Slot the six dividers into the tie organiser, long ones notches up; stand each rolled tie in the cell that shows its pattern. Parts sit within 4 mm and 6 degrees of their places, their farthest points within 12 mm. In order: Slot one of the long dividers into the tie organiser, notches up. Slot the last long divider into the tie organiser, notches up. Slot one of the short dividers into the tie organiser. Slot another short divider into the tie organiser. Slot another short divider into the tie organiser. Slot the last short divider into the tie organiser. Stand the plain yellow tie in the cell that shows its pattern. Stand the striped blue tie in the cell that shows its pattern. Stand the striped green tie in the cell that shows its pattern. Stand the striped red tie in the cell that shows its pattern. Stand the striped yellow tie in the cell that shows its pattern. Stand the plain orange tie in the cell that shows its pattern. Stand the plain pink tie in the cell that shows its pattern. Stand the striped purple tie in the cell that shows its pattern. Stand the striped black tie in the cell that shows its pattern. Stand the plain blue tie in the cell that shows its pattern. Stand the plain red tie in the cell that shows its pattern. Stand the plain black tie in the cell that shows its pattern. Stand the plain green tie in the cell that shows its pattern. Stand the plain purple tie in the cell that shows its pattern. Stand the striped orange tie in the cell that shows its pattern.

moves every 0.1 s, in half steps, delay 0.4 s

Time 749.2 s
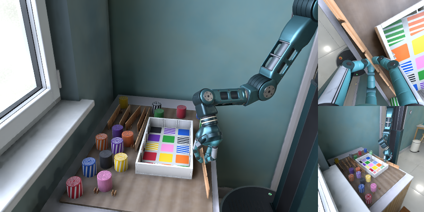C527 R550660454496600501457497590000t500494650i509505653m494503652e607601493

R442464567504504499500
R430494582506504498500
R428512582506504498500
R431520579
R439522570504502501500
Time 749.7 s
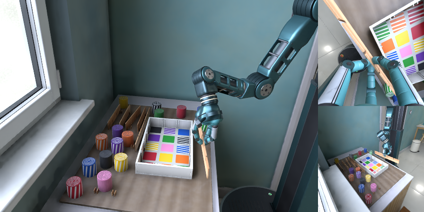C527 R546640458495600501458497591000t500494650i509505653m494503652e602598493

R454516553504502501500
R471512535
R487512517
R496514506
R500508500
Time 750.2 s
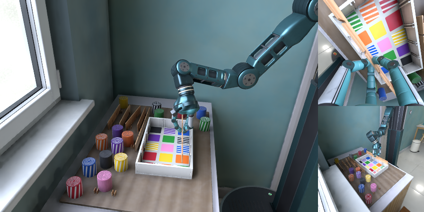C527 R529642479497600505460494592000t500494650i509505653m494503652e589590500

hold
hold
R501502497505504503500
R501504497508506504500
R501506497506504504500
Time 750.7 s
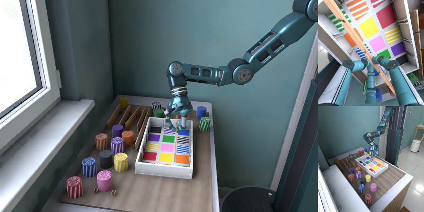C527 R525646483497600506461493592000t500494650i509505653m494503652e586587502

R500506500
R500504500
hold
hold
R500502500
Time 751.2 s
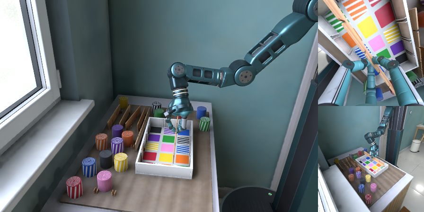C527 R525646483495599510464489593000t500494650i509505653m494503652e587589501

R500506500
R500512500
R500518500
R501524502496500501500
R501526504494500500500
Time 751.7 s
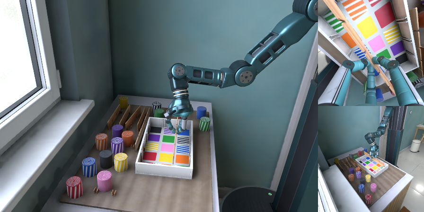C527 R525647483494599510464489593000t500494650i509505653m494503652e587589501

R501524504492500501500
R501520502494500502500
R501512502496500501500
hold
hold
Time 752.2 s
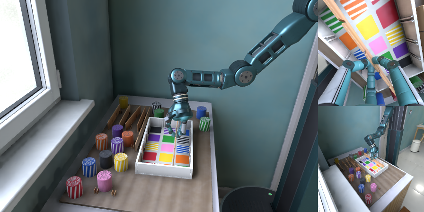C527 R525653483494600507464492593000t500494650i509505653m494503652e588589501

hold
R500512500
R500524500
R500530500
R500528500
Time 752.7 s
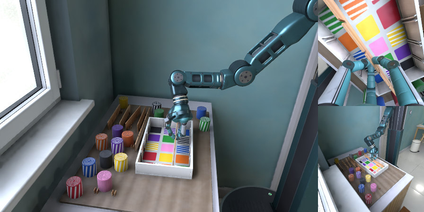C527 R525655484493600504464494593000t500494650i509505653m494503652e588589502

R500520500
R500512500
R500506500
hold
hold
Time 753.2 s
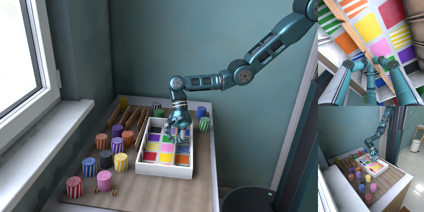C527 R525661484494600504464494593000t500494650i509505653m494503652e587589502

Rt500524483i464479467m532481469
R500506500t500515489i473485478m523487479
Rt500497498i494496493m503499494
Rt500484502i510506499m487508500
Rt500482503i512507501m484509502
Rt500482504i513507502m483510503
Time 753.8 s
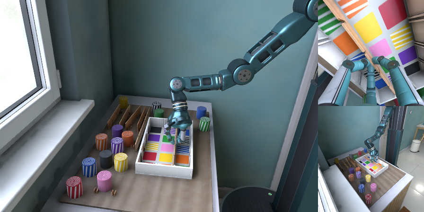C527 R525662484493600504464494593000t500494650i509505653m494503651e586588502

R502496499t500494501i506504501m493504502
R503490501t500500501i501501500
R500478500t500503500m502499500
R499464503500502500500
R501442508500506500500
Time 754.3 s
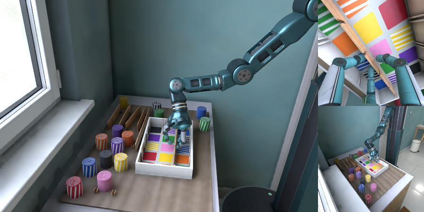C527 R525663483493600504464494593035t500473653i521512652m478513652e586588502

R502428520500512500500
R502436539499524498500
R504454558499534498500
R504470566499538498500
R503480566499538498500
